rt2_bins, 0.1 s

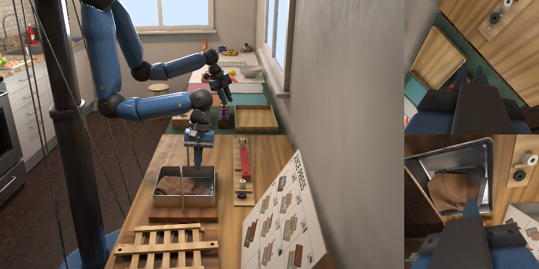R 351 -367 136, -10 -11 -99, 98 -18 -8, 0. L 568 193 171, 33 -6 -94, -89 -35 -29, 23. Base. Camera 232 -1426 709, 12 91 -40, 99 -14 -3

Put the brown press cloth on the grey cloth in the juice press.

0 128 128 128 128 128 128 255 128 128 128 128 128 128 193 128 128 128
